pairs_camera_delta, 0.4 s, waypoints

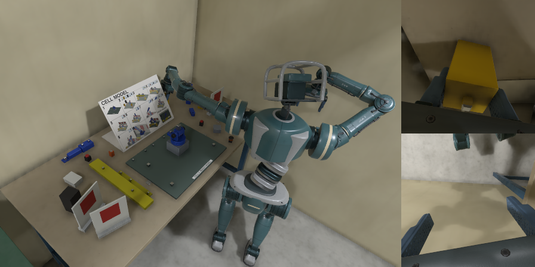R 605 -151 1413, -9 75 66, -94 -29 20, 110. L -254 -235 1722, -33 81 49, 56 58 -59, 52. Base. Camera 1029, 9 -75 -65

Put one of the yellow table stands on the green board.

L: position x=+33 y=-69 z=-64 rotation rx=-0.5 ry=+4.9 rz=+4.8 grip=-5 | base forward=+0 left=+0 turn_left=+0.0
